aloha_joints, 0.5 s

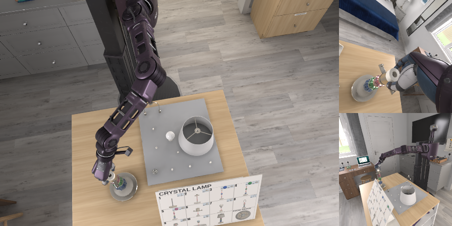R joints 113 63 94 65 -93 -39 -28, 46 -771 284, 1 1 -100, -28 -96 -1, 23, tips 11 14 104, 13 63 105, 6 36 60, -8 33 53, -18 33 48. Torso joints 722. Base. Camera 324 -924 1248, -8 42 -91, 99 12 -3
[1.964, 1.091, 1.643, 1.136, -1.620, -0.681, -0.492, 0.28, 0.011, 0.014, 0.104, 0.013, 0.063, 0.105, 0.006, 0.036, 0.060, -0.008, 0.033, 0.053, -0.018, 0.033, 0.048, 0.722, 0.000, 0.000, 0.000]

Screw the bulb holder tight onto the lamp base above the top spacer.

[2.225, 1.397, 1.361, 0.766, -1.302, -1.212, -1.466, 0.20, 0.013, 0.019, 0.104, 0.012, 0.059, 0.105, 0.005, 0.036, 0.062, -0.008, 0.033, 0.055, -0.018, 0.032, 0.050, 0.722, 0.000, 0.000, 0.000]
